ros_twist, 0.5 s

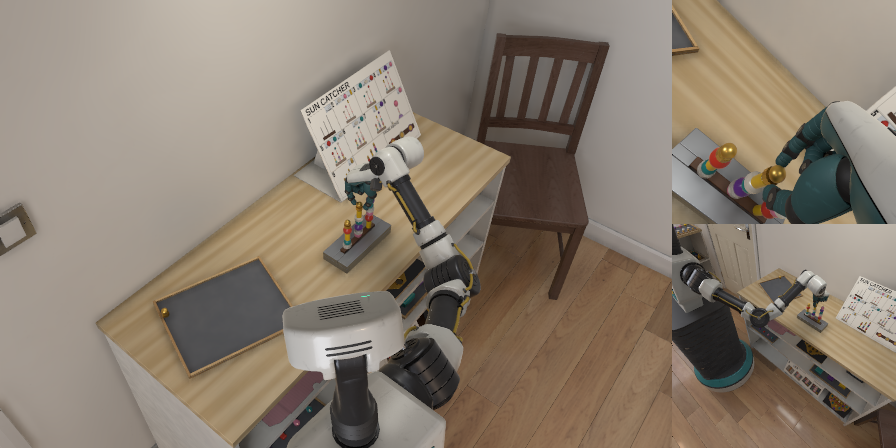R 522 -558 964, -1 0 -100, 97 23 -1, 10, tips 16 29 124, 15 63 125, 7 44 70, -9 40 63, -21 40 56. Base. Camera -227 303 2063, 48 -50 -72, -72 -70 0

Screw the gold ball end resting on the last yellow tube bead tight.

twist: {linear: {x: 0.000, y: 0.000, z: 0.000}, angular: {x: 0.00, y: 0.00, z: 0.00}}
gripper: {position: 0.000}
thumb: {thumb_x: -0.018, thumb_y: 0.024, thumb_z: -0.002}
index: {index_x: 0.020, index_y: -0.022, index_z: -0.002}
middle: {middle_x: 0.000, middle_y: 0.000, middle_z: 0.000}
ring: {ring_x: 0.000, ring_y: 0.000, ring_z: 0.000}
little: {little_x: 0.000, little_y: 0.000, little_z: 0.000}
cmd_vel: {linear: {x: 0.000, y: 0.000}, angular: {z: 0.000}}
